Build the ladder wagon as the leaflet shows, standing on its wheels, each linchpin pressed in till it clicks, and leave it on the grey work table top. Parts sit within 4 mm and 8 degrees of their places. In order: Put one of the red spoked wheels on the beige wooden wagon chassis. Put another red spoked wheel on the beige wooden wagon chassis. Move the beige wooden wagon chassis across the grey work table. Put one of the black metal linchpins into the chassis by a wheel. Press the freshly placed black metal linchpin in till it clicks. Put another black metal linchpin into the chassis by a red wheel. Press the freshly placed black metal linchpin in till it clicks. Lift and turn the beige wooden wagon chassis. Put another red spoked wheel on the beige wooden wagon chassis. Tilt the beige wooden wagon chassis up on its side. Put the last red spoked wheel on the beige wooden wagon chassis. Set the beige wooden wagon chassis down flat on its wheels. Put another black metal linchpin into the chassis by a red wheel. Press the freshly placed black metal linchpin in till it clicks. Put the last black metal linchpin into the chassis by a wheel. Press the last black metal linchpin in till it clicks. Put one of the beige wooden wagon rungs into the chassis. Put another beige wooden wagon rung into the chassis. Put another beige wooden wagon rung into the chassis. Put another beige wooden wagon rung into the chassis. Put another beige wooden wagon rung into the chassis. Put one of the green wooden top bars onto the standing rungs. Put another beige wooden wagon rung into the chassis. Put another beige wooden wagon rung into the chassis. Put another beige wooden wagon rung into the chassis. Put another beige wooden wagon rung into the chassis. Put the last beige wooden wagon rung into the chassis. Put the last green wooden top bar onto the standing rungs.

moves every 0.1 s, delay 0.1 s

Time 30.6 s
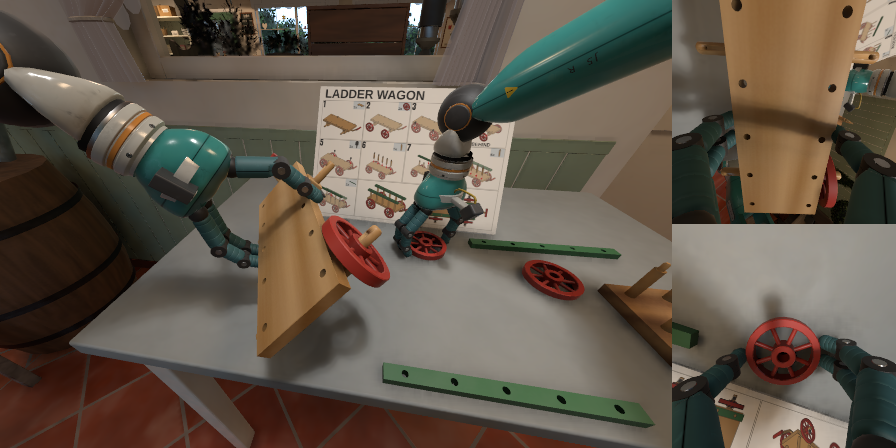C536 R545576337500600500405500468075t500452646i512545647m488544646e588476290 L484546308568571518568429518098t500559646i512444647m488444647e384496254 E497536

hold
Rt500529495i500475496m500475496
hold
R500499500500500500500
R500491501500500501500
R499480501500500503500e505485499
R494468502498501507500e509482497
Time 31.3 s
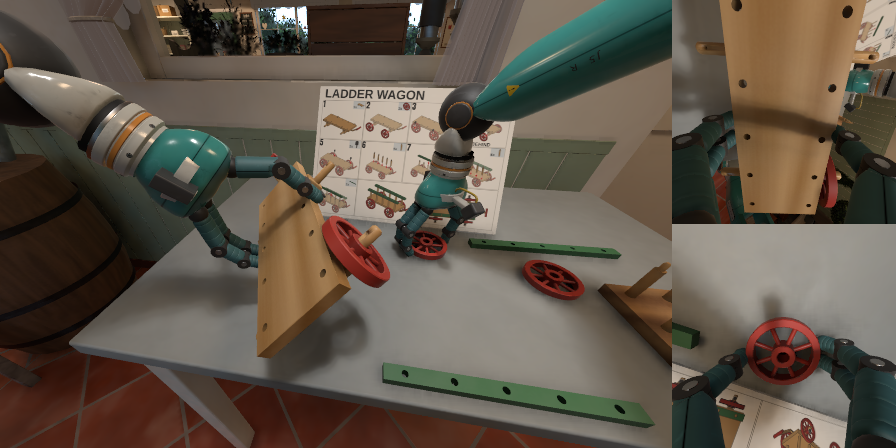C536 R545574337499600500405499468072t500454646i512543646m488543646e588475290 L484546308568571518568429518098t500559646i512444647m488444647e384496254 E497536

R486461504496501512500
R479462506496501514500
R473463508496501515500
R469463509496501515500
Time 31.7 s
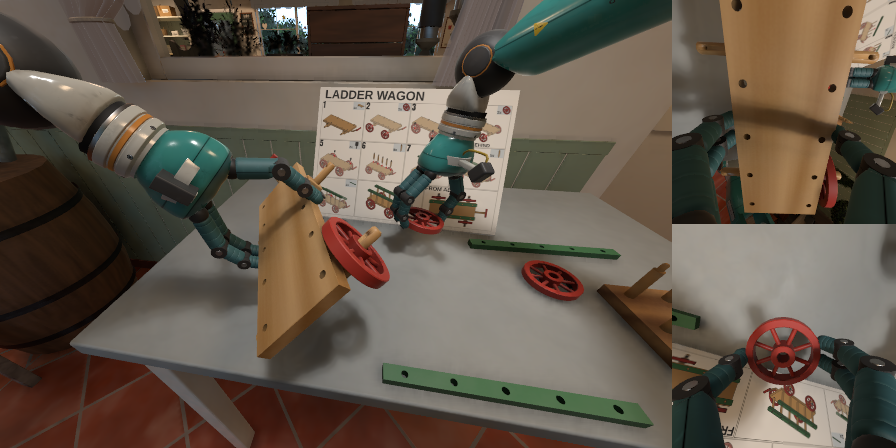C536 R539559339484599496406483470072t500454646i512543646m488543646e592469289 L484546308568571518568429518098t500559646i512444647m488444647e384497254 E497536

R469464509496501514500
R469464509496501515500
R470464509495501515500
R470464508495501515500
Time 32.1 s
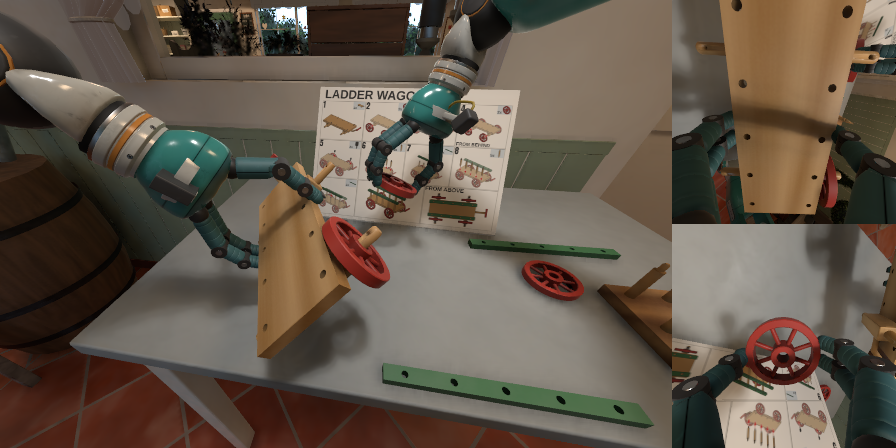C536 R525543342462592490412461473072t500454646i512543646m488543646e590468290 L484546308568571518568429518098t500559646i512444647m488444647e384496254 E497536

R469465508496501515500
R470473507496501515500
R471482504496501514500
R476496501497501512500
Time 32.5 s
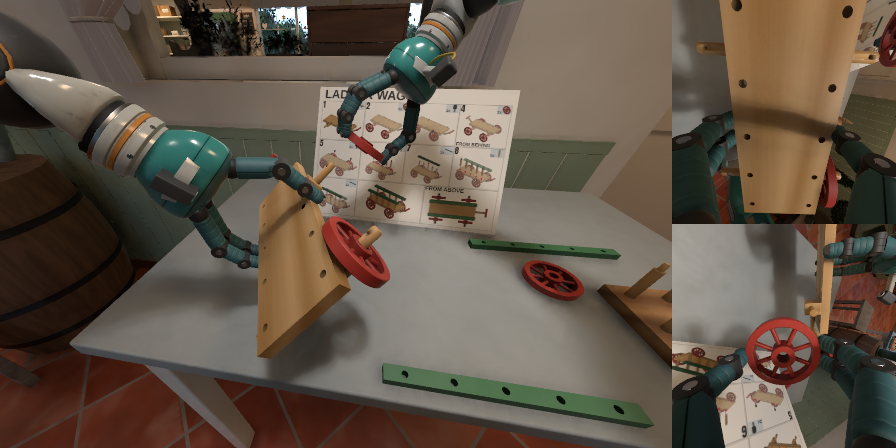C536 R511528345442580484423440478072t500454646i512543646m488543646e584469292 L484546308568571518568429518098t500559646i512444647m488444647e384496254 E497536

R482506499498501509500
R490507499
R497502499500500502500
hold
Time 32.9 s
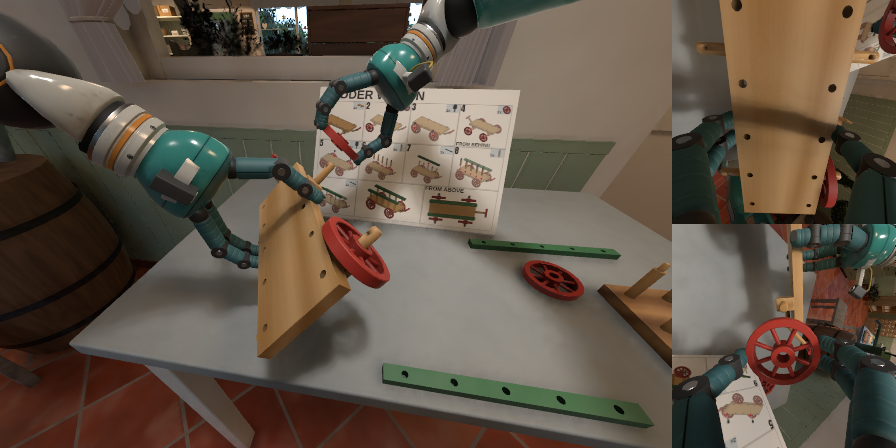C536 R502528345432571482431430481072t500454646i512543646m488543646e581474292 L484546308568571518568429518098t500559646i512444647m488444647e384496254 E497536

hold
R500501491
R500503481
R501503477
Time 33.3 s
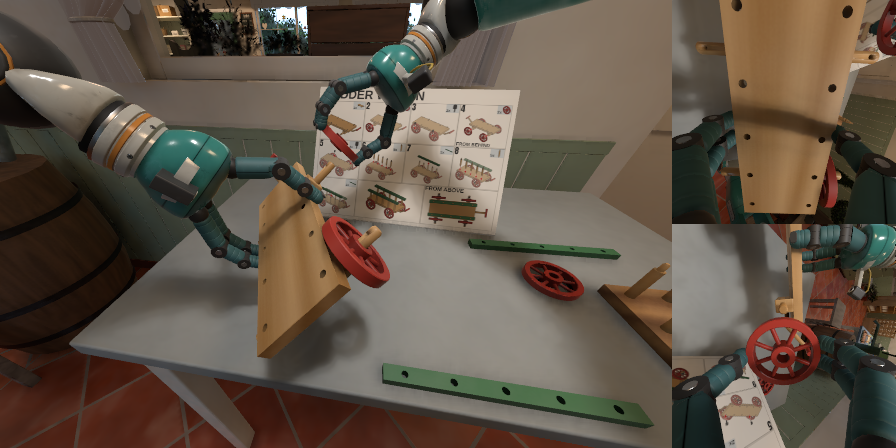C536 R502528344432570482432429481072t500454646i512543646m488543646e583474292 L484546308568571518568429518098t500559646i512444647m488444647e384496254 E497536

R502503477501499500500
R500504482
R497504489
R496505494
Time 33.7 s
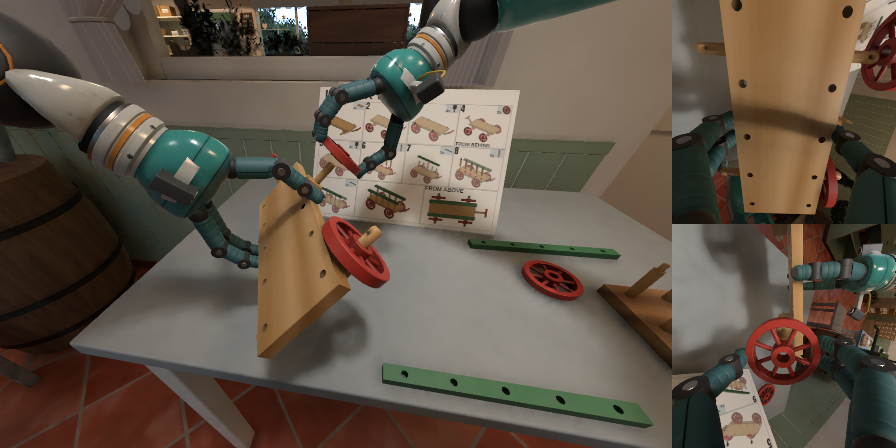C536 R503529334432571482432429480072t500454646i512543646m488543646e591473289 L484546308568571518568429518098t500559646i512444647m488444647e384496254 E497536

R495505497
R494506498
R493507498
R492509498
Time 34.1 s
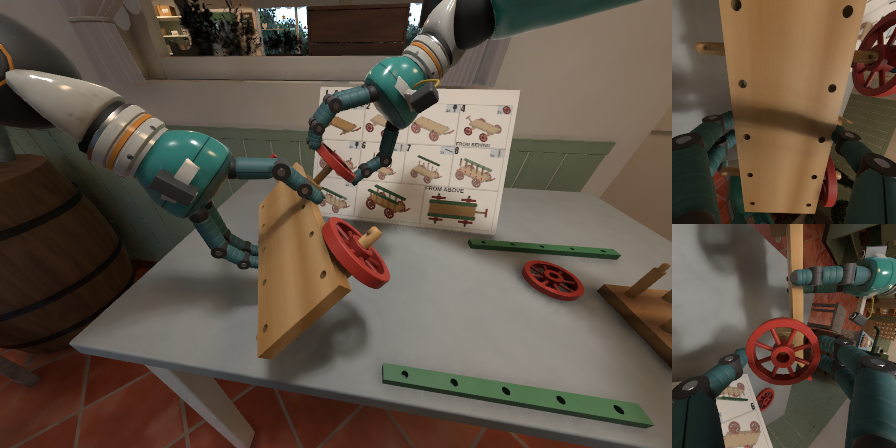C536 R500532332432571482432429480072t500454646i512542646m488542646e590475289 L484546308568571518568429518098t500559646i512444647m488444647e384496254 E497536

R491510498
R490510497
R491509497
R495506498
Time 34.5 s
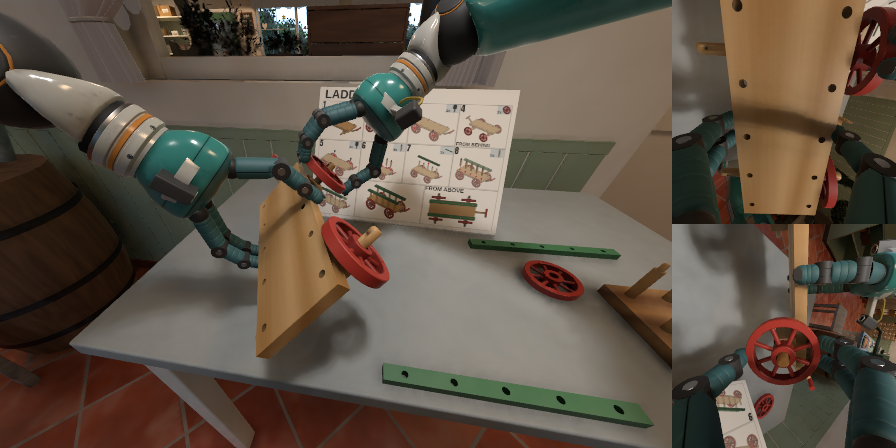C536 R497536331432571482432429480072t500454646i512542646m488542646e588477290 L484546308568571518568429518098t500559646i512444647m488444647e384496254 E497536

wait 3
R500499500t500515499i500488499m500488499
Rt500501500i500500501m500500501
R501499500t500499500i500501500m500501500
Rt500498500i500503500m500502500
Rt500497500i500503499m500503499
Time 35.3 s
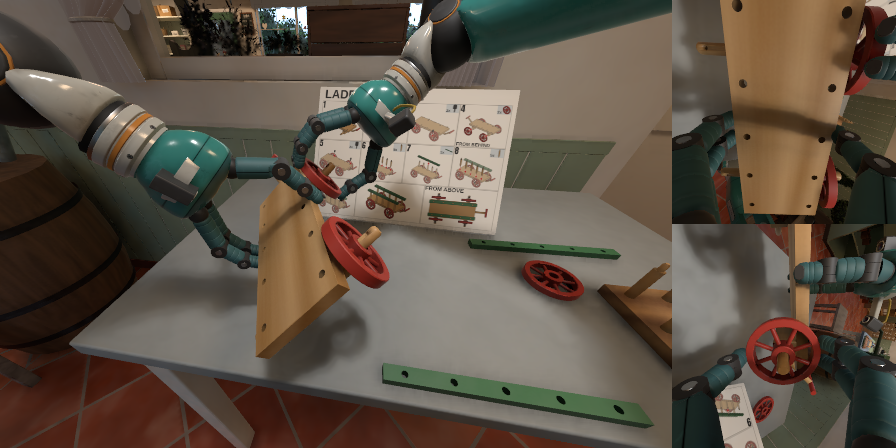C536 R496537331432571482432429480075t500452646i512544647m488544647e587478290 L484546308568571518568429518098t500559646i512444647m488444647e384496254 E497536

Rt500492500i500509500m500509500 Li500525499m500525499
Rt500491500i500509500m500510500
Rt500495500i500507500
Rt500499500m500503500
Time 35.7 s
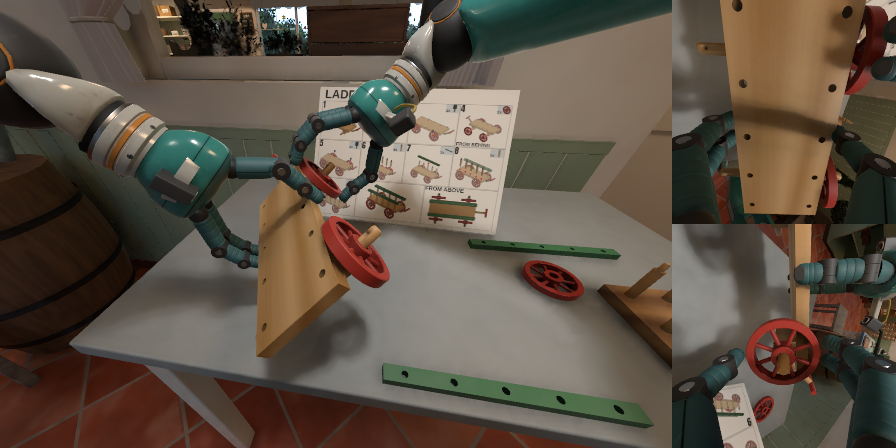C536 R496537331432571482432429480092t500444646i512553647m488553647e588478290 L484546308568571518568429518098t500559646i512444647m488444647e384496254 E497536

R501499500 Lt500474500i500524500m500524500
R506493502 L501500501502505502500
R514485503500500499500t500506500i500497500m500497500 L502502502504511506500
R525481503502499496500t500514500i500488500m500489500 L503504503506517510500i500523500m500523500
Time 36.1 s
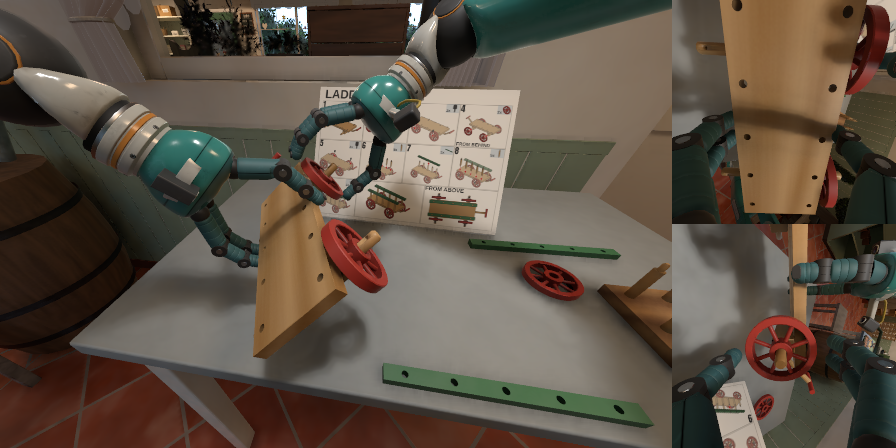C536 R498535332432571482432429480093t500444646i512554647m488555647e588477290 L485546309567572516571431513098t500559646i512444647m488444647e385496255 E497536

R534482502504497492500i500488500m500488500 L504506503507522513500
R541492498504496489500t500507500i500488500m500488500 L505507503508524514500
R546503493504495488500t500503500i500488500m500488500 L505507504509525514500
R548508490505495489500t500503500i500488500m500488500 L505507504509525515500
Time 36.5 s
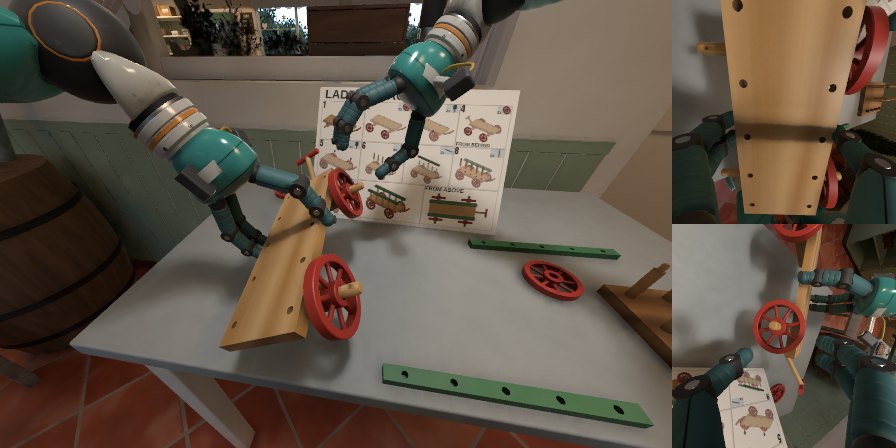C536 R516531331444581483424442472066t500457646i512539647m488540647e599467286 L486550310553585502582449475098t500559646i512444647m488444647e394493266 E497536

R548508489505495489500t500505500i500488500m500488500 L505506503508525515500m500522500
R547508490504495488500t500510500i500488500m500488500 L505506503505527512500
R547509490504495488500t500512500i500488500m500488500 L505507504502528510500t500475500
R548509490504495488500t500512500i500493500m500489500 L505508504501529509500
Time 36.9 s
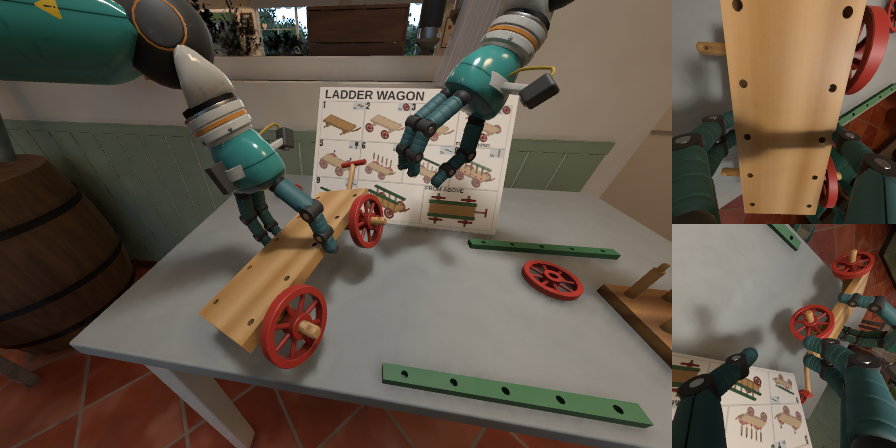C536 R535534328458590486418456463046t500464646i512527647m488527647e606463281 L488554311537593493574466442098t500559646i512444647m488444647e403491273 E497536

R548509490504496488500t500513500i500495500m500494500 L505507504500529509500
R548509489505496488500t500504499i500497499m500497499 L505506504500528509500
R547509489505495489500t500510496i500489497m500491497e517489483 L505507503501527509500
R548509490504495488500t500503499i500499500m500498500 L504506502501522507500
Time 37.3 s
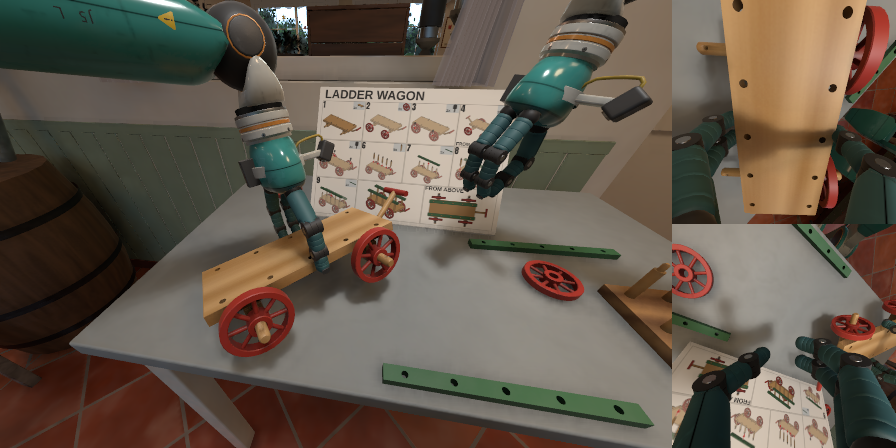C536 R557539323475596491415474455026t500476645i512520646m488519646e616459274 L489557313518596481547475415098t500559646i512444647m488444647e417489280 E497536

R548509490504495488500t500509498i500496499m500495499 L503503502500516505500
R546509489504496489500t500498502i500503502m500503502 L501501501500509503500
R543508490504496489500t500500501i500499500m500499500
R535507492503497491500t500498502i500502501m500503501
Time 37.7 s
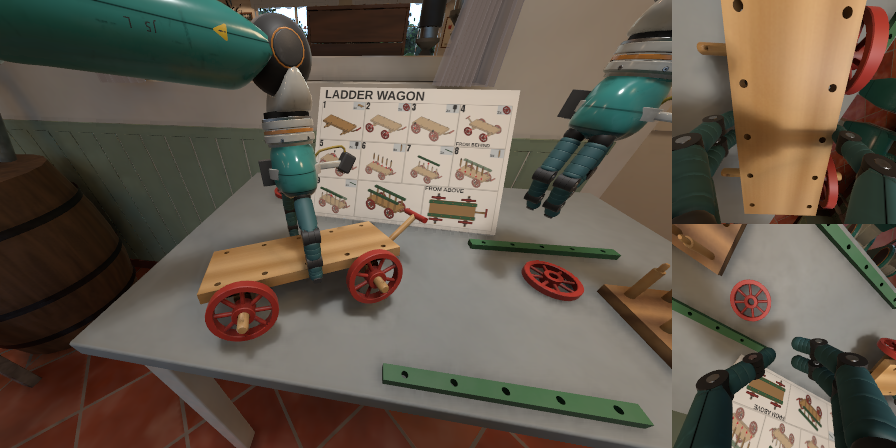C536 R579543320492600496415491448018t500481645i512517646m488516646e623456266 L490559313508597479530477407098t500559646i512444647m488444647e426488283 E497536

R526505494503497493500
R514503497
hold
Ri500501500m500501500
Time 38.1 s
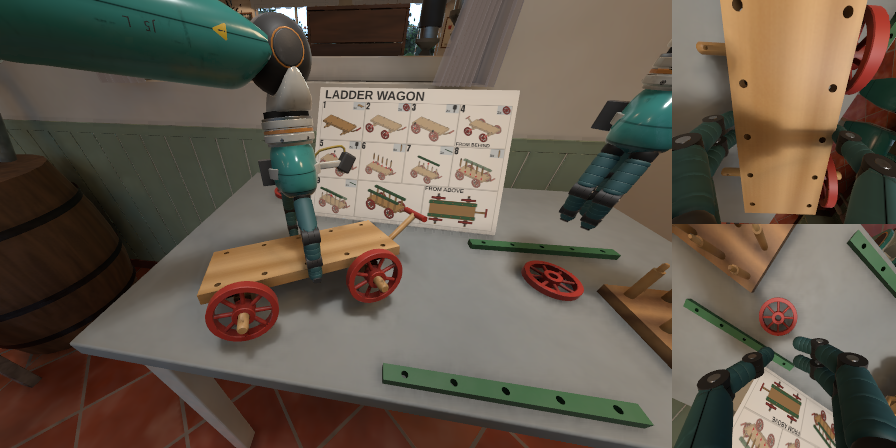C536 R588545318500600500417500445020t500480646i512518646m488518647e627455261 L490559313508597479530478407098t500559646i512444647m488444647e426488283 E497536

R500499500
L500499500
B500500498
B500501495
B501503491
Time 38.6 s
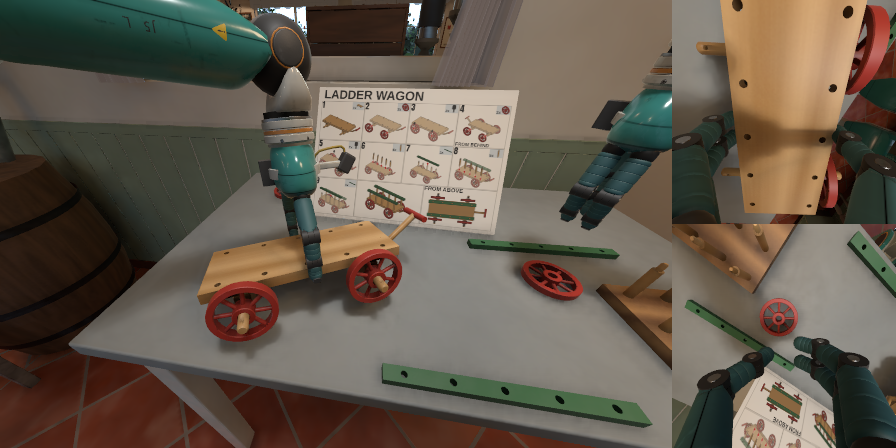C536 R588545318500600500417500445021t500480646i512519647m488518647e627455261 L490559313508597479530478407098t500559646i512444647m488444647e426488283 E497536

B501503487
B501503485
B501504485
B502504486
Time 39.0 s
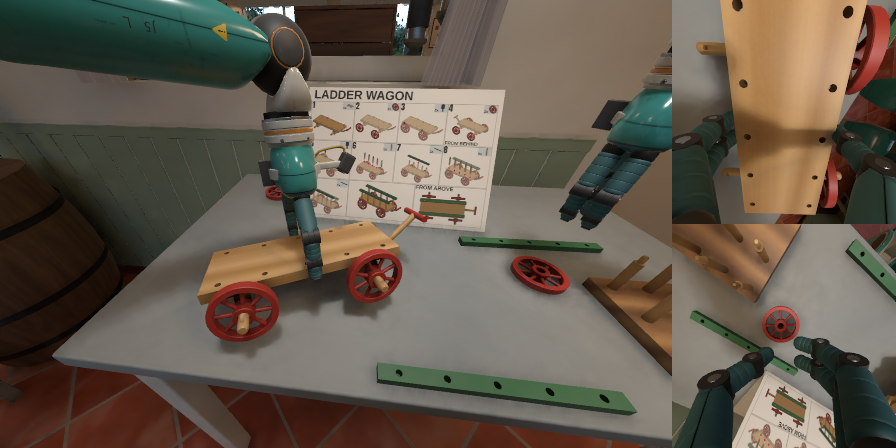C536 R588545318500600500417500445021t500480646i512519647m488518647e627455262 L490559313508597479530477407098t500559646i512444647m488444647e426488283 E497536

B501503488
B501502491
B500501495
hold
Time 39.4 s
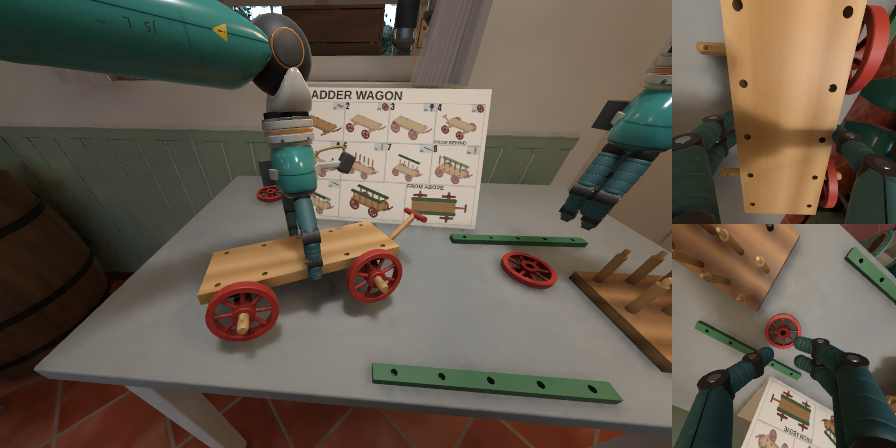C536 R588545318500600500417500445021t500480646i512519647m488518647e627455261 L490559313508597479530477407098t500559646i512444647m488444647e426488283 E497536

hold
R500500500 B500500499
B501501498
B501501497
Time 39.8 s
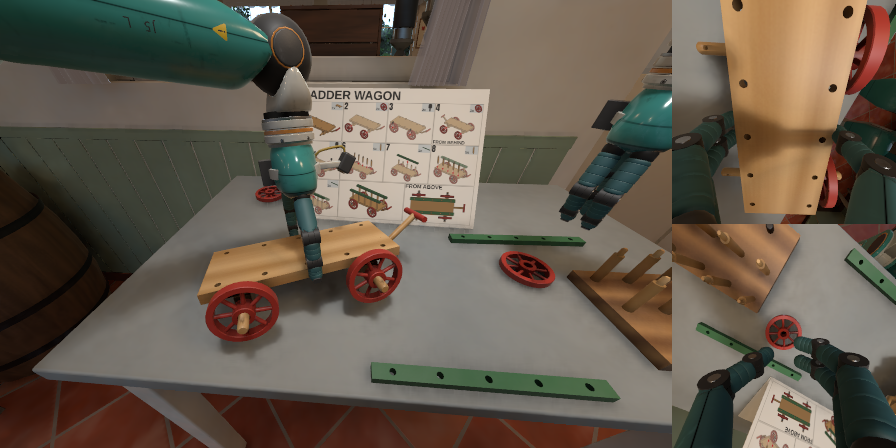C536 R588545318500600500417500445021t500480646i512519647m488518647e627455261 L490559313508597479530478407098t500559646i512444647m488444647e426488283 E497536

B500501497
B500501497
B500501496
B500501495
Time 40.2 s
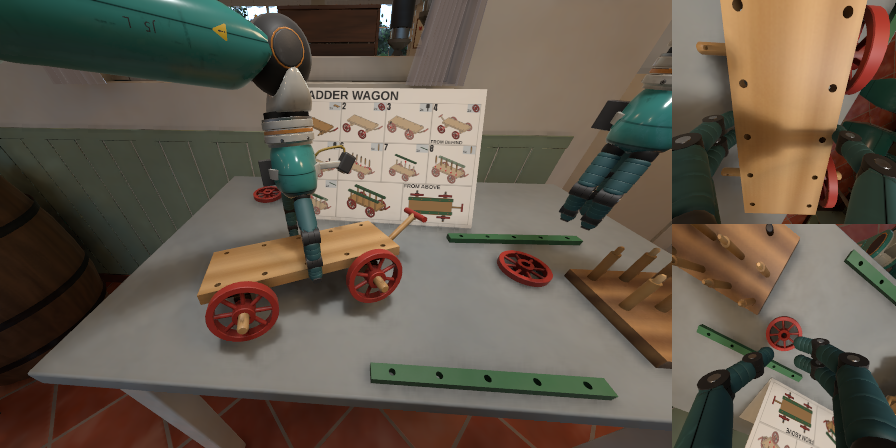C536 R588545318500600500417500445021t500480646i512519647m488518647e627455261 L490559313508597479530478407098t500559646i512444647m488444647e426488283 E497536

B501501495
B501501495
B500501494
B500501494
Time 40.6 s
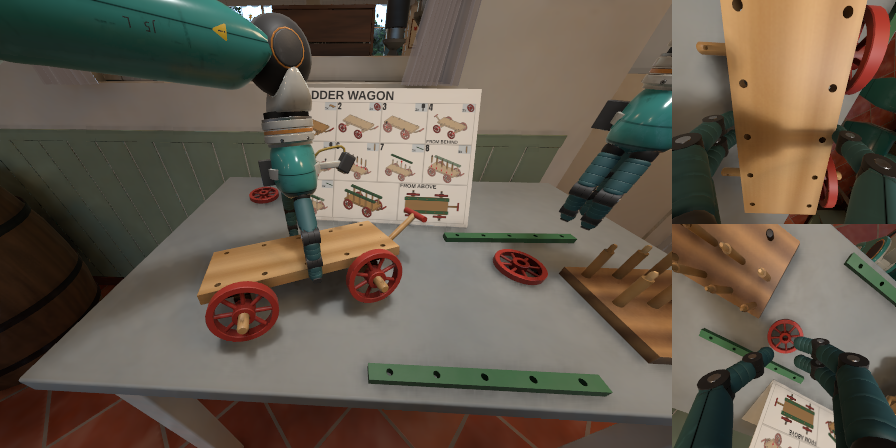C536 R588545318500600500417500445021t500480646i512519647m488518647e627455261 L490559313508597479530477407098t500559646i512444647m488444647e426488283 E497536

B501502494
B501502493
B501502492
B500502492
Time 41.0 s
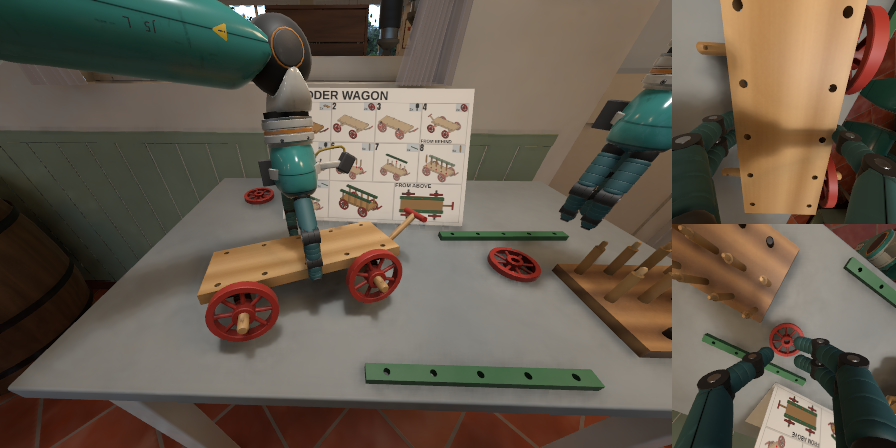C536 R588545318500600500417500445021t500480646i512519647m488518647e627455261 L490559313508597479530477407098t500559646i512444647m488444647e426488283 E497536

B500502492
B501502492
B501502492
B501502492
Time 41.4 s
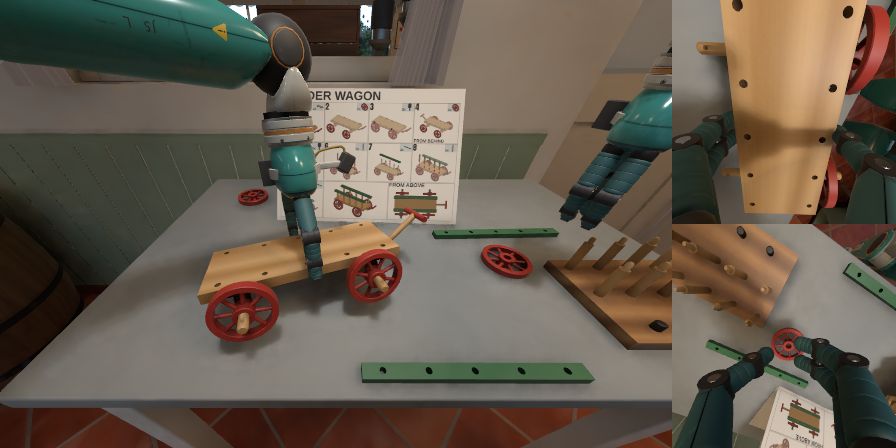C536 R588545318500600500417500445021t500480646i512519647m488518647e627455261 L490559313508597479530478407098t500559646i512444647m488444647e426488283 E497536

B501502491
B501502491
B500502491
B500502491
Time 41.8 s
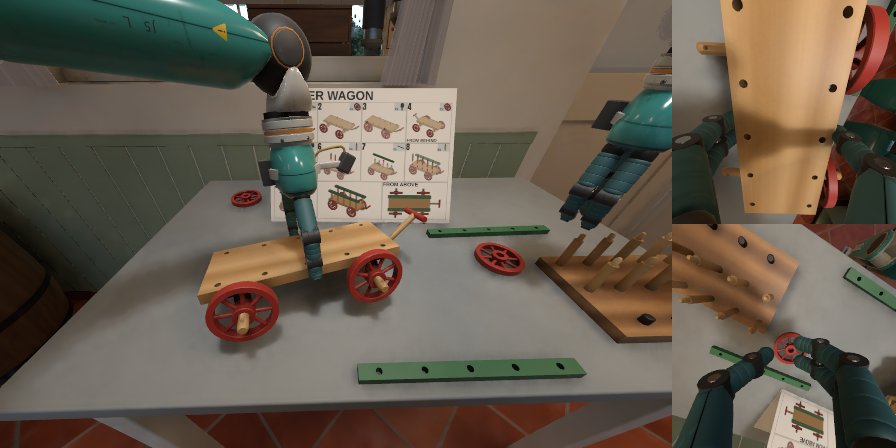C536 R588545318500600500417500445021t500480646i512519647m488518647e627455261 L490559313508597479530478407098t500559646i512444647m488444647e426488283 E497536

B501502491
B501502492
B501502492
B501502492
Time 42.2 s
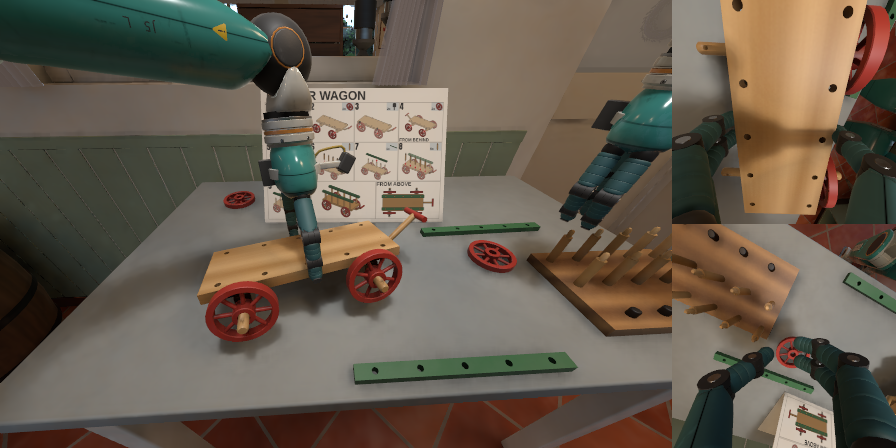C536 R588545318500600500417500445021t500480646i512519647m488518647e627455261 L490559313508597479530477407098t500559646i512444647m488444647e426488283 E497536

B500502492
B500502492
B501502492
B501502492
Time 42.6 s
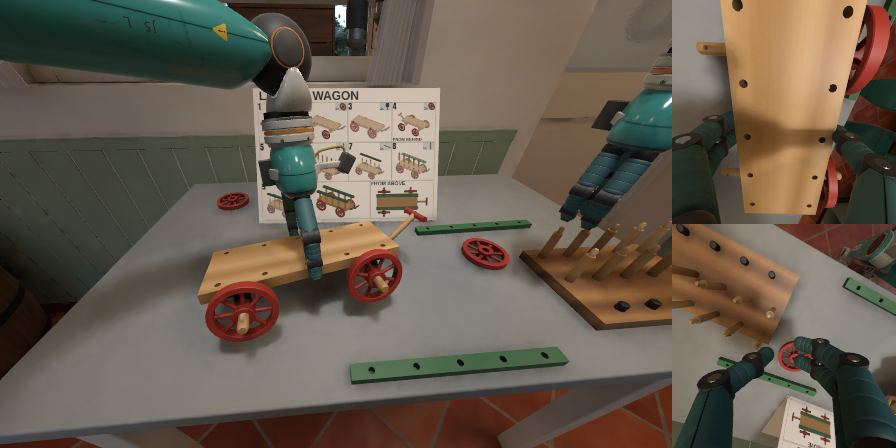C536 R588545318500600500417500445021t500480646i512519647m488518647e627455261 L490559313508597479530478407098t500559646i512444647m488444647e426488283 E497536

B501502493
B500501494
B500501494
B500501494
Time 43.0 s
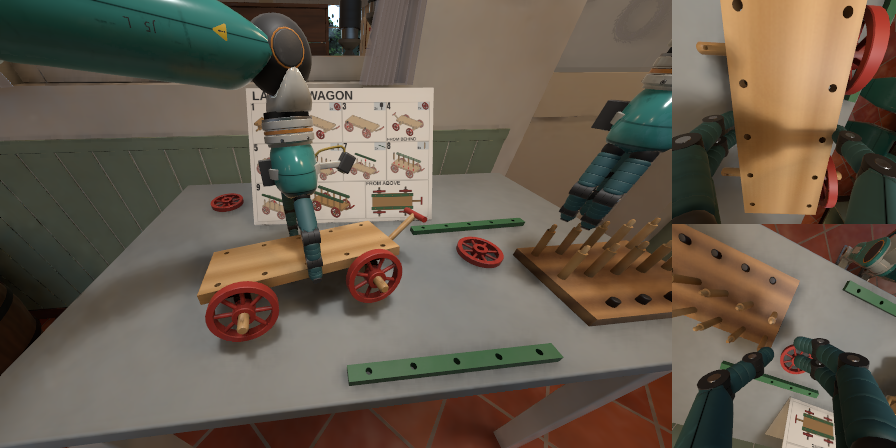C536 R588545318500600500417500445021t500480646i512519647m488518647e627455261 L490559313508597479530477407098t500559646i512444647m488444647e426488283 E497536

B501501495
B501501496
B500502496
B500501496
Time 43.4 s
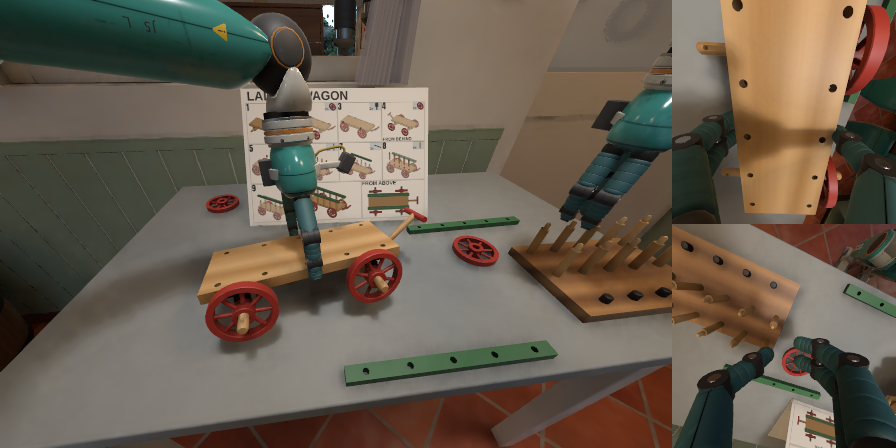C536 R588545318500600500417500445021t500480646i512519647m488518647e627455261 L490559313508597479530477407098t500559646i512444647m488444647e426488283 E497536

B500501497
B500501497
hold
B501500499
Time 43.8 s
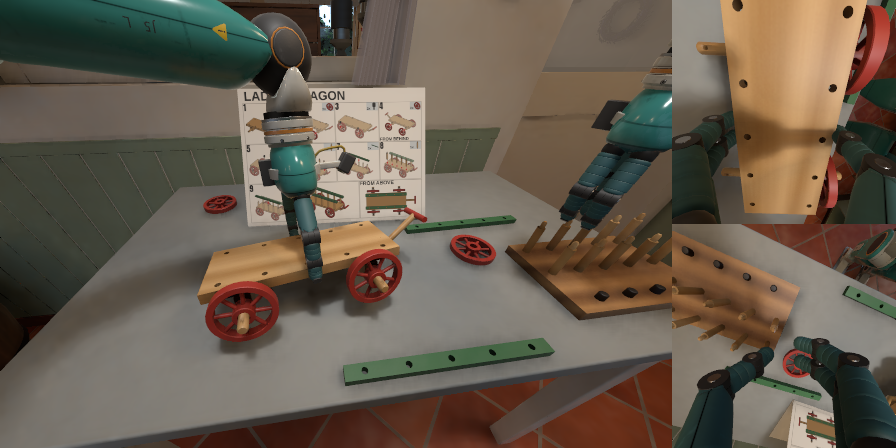C536 R588545318500600500417500445021t500480646i512519647m488518647e627455261 L490559313508597479530478407098t500559646i512444647m488444647e426488283 E497536

hold
B500500499
B500501496
B500502493
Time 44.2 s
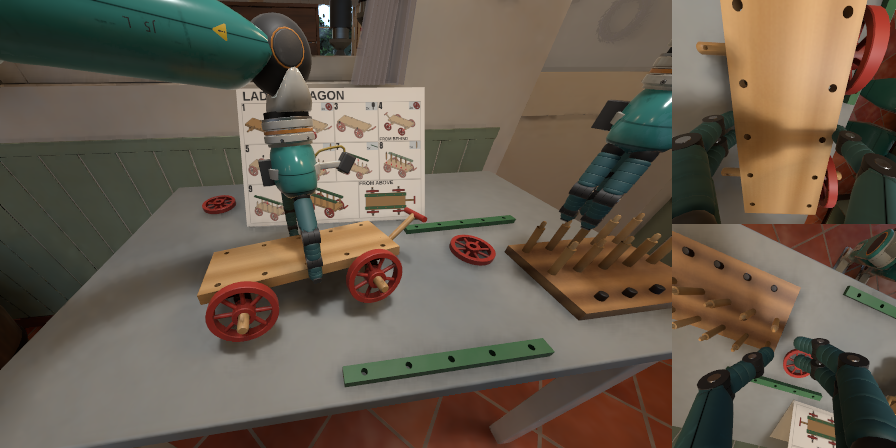C536 R588545318500600500417500445021t500480646i512519647m488518647e627455261 L490559313508597479530478407098t500559646i512444647m488444647e426488283 E497536

B501502490
B501503487
B501504485
B501504485
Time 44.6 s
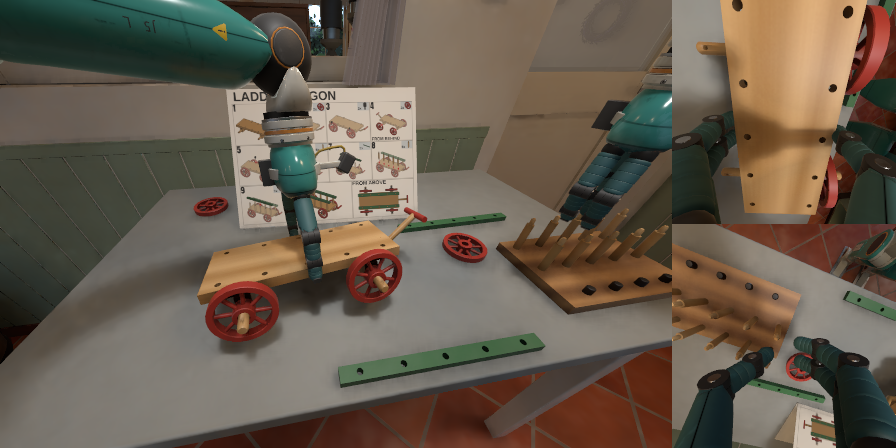C536 R588545318500600500417500445021t500480646i512519647m488518647e627455262 L490559313508597479530477407098t500559646i512444647m488444647e426488283 E497536

B501503487
B501502489
B501502492
hold
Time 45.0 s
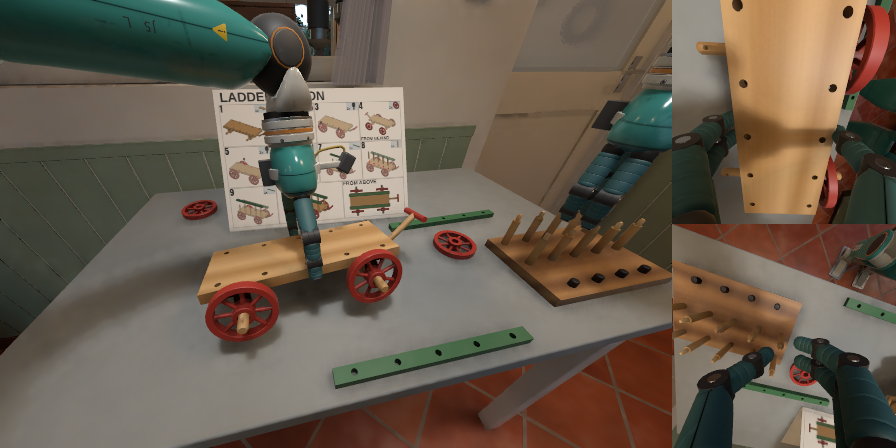C536 R588545318500600500417500445021t500480646i512519647m488518647e627455261 L490559313508597479530478407098t500559646i512444647m488444647e426488283 E497536

B500500499
B500500499
B500501498
B500501497
